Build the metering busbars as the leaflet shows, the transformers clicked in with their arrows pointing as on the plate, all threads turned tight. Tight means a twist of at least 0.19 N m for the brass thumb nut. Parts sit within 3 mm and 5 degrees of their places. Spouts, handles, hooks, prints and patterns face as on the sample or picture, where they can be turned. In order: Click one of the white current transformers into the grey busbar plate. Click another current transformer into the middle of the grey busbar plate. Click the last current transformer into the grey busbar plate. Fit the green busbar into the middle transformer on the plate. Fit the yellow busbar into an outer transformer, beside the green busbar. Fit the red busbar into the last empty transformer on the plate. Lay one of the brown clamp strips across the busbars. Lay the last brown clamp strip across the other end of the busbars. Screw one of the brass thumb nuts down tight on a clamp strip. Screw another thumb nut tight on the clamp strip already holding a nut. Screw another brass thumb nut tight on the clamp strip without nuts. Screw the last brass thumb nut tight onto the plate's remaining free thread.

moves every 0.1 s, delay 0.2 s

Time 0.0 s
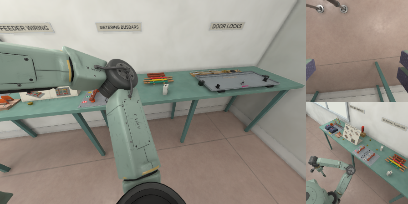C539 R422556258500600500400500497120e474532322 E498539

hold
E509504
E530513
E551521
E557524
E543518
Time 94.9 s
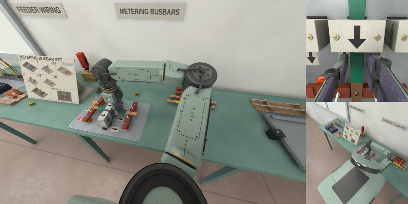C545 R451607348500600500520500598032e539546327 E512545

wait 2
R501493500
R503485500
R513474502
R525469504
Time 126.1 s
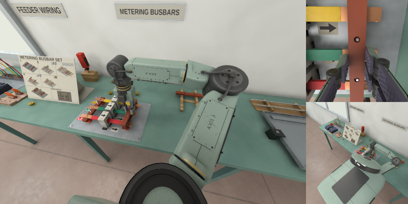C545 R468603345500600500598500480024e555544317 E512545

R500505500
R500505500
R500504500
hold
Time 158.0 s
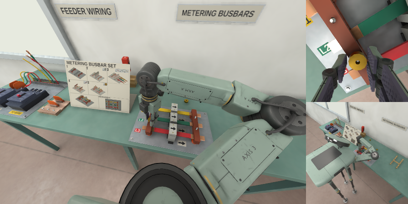C545 R497602328500600500581500441032e580553293 E512545

R500500500500441500500e501500499
R500500500500440500500e500497499
R500500500500440500500e500501500
R500500500500440500500e500501500
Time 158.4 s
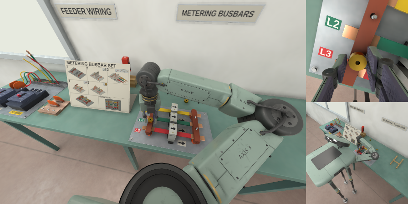C545 R497602328500600500593500536032e580555294 E512545

R500500500500441500500e500504502
R501500500500441500500e500498499
R500500500500441500500e500500500
R500500500500442500500e500498499
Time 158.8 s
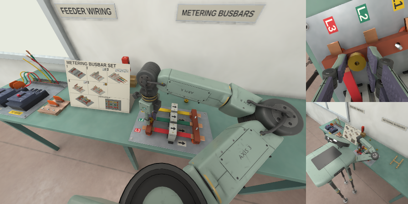C545 R497602328500600500541500591032e580556294 E512545

R500500500500440500500e500502502
R501500500500441500500e500501501
R500500500500441500500e500498500
R500500500500440500500e499499501
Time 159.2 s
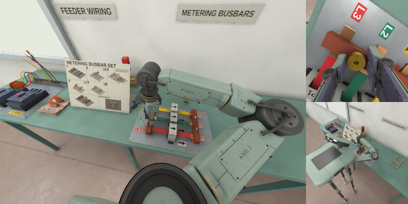C545 R498602328500600500447500585032e580557294 E512545

R500500500500440500500e499497500
R500500501500440500500e499500501
R500500500500440500500e499497500
R499500500500441500500e500505503
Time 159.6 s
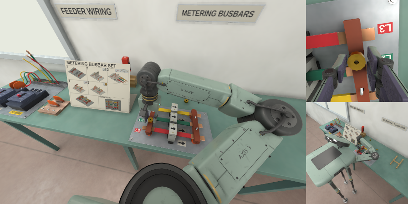C545 R498602328500600500401500512032e580556294 E512545

R500500500500441500500
R500501500500442500482
R500501500500461500500
R499500500500483500500
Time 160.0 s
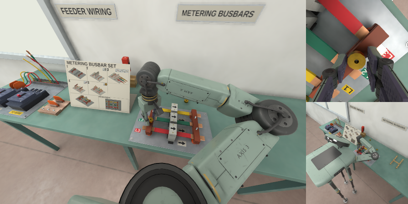C545 R497602328500600500421500439032e580559296 E512545

hold
hold
hold
hold
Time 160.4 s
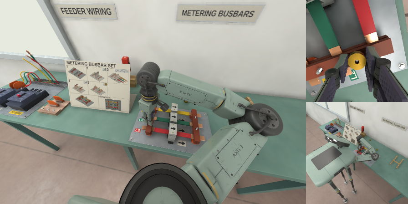C545 R497602328500600499447500415027e579564298 E512545

hold
R500500500500502500500
R500500500500520500500
R500500500500543500500
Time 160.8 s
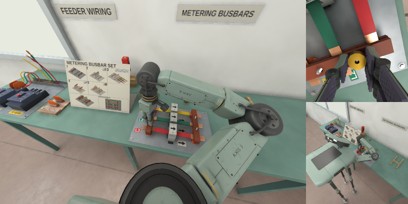C545 R497602328500600499447500415026e579564298 E512545

R500500500500555500500e502473488
R500500500500558500500
R500500500500559500500
R500500500500559500500
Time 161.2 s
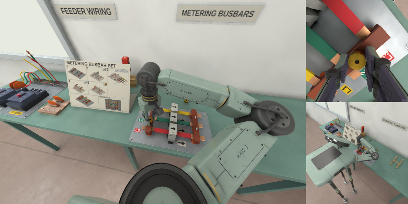C545 R497602328500600500411500454026e580557295 E512545

R499500499500559500500
R499500499500560500500e498484494
R499500499500559500500e498492497
R499500499500559500500e499497500
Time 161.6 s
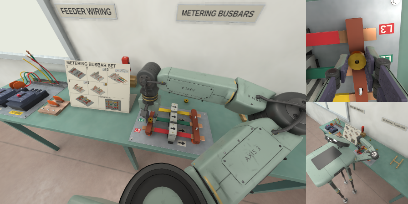C545 R498603329500600500408500540026e579546289 E512545

R498500500500559500500e499499501
R498500500500560500500e499499501
R498500500500559500500e500503503
R498500500500560500500e500502502
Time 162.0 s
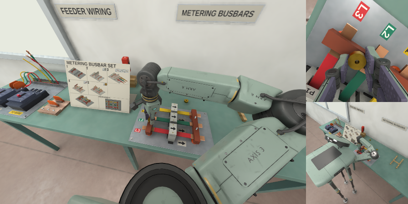C545 R498602328500600500483500598026e579543288 E512545

R498500500500560500500e499499501
R498500501500560500500e500503503
R498500501500560501500e500501502
R498500501500560501500e499500501
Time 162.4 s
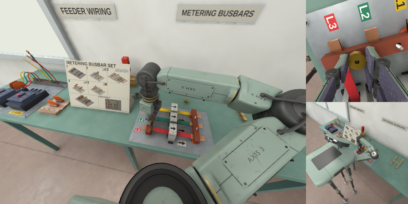C545 R498602328500600500565500576026e579544289 E512545

R498500501500559500500e500501502
R498500501500559500500e499500502
R498500502501560500500e500503503
R499500502501559500500e500502502
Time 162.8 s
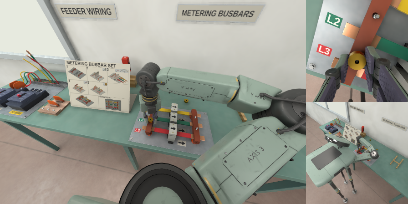C545 R498603328500600500600500497026e579543289 E512545

R499500502501559500500e499498500
R499500502501560500500e500500501
R499500502500560500500e499496499
R500500501500558500500
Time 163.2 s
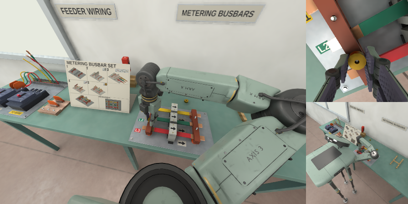C545 R497603328500600500561500421026e579544289 E512545

R500500501500539500500
R500500501500516500500
hold
hold
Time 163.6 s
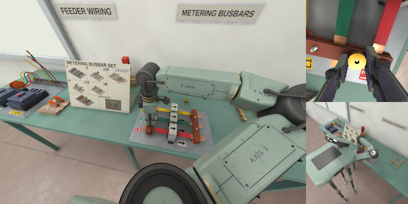C545 R497603328500600500497500400026e577538287 E512545

R500500501500500500510
R500499501500500500506
hold
hold
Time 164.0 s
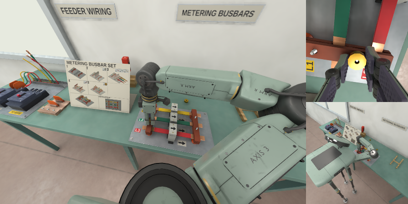C545 R497603328500600500496500400028e577538287 E512545

R500500499500491500500e502507504
R500500499500468500500
R500500500500449500500
R500500500500441500500e505530514
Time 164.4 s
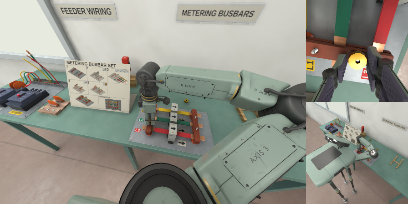C545 R497602328500600500502500400032e578539287 E512545

R500501500500440500500
R500501500501440500500
R500500500500442500500e501516507
R500500500500440499500e501509504
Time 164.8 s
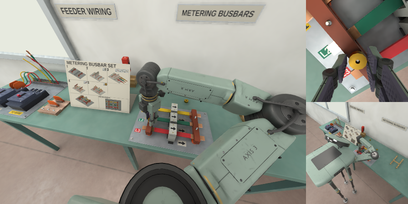C545 R497603328500600500581500441032e580554293 E512545

R500500500500440500500e500502501
R500500500500440500500e500503501
R501500500500441500500e500498499
R500500500500441500500e500500500
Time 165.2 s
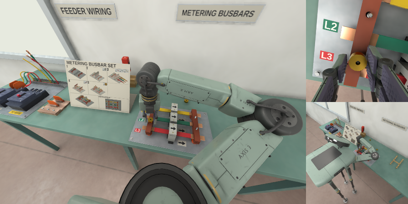C545 R497602328500600500599500514032e580556294 E512545

R500500500500440500500e500498499
R500500500500440500500e500503501
R501500500500441500500e500501500
R500500500500441500500e500499500
